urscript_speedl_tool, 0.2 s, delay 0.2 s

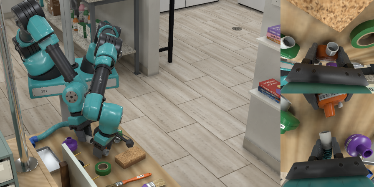R -234 995 1384, 19 95 -24, -55 -10 -83, 27. L -155 1000 1303, -24 96 15, -50 1 -87, 55. Camera 1032, 0 50 87, 100 0 0

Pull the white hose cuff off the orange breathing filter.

speedl(in_tool([-0.009, 0.003, 0.015, 0.00, 0.00, 0.00]), a=5) # right
rq_move(253) # right
speedl(in_tool([0.003, 0.000, 0.009, 0.00, 0.00, 0.00]), a=5) # left
rq_move(133) # left
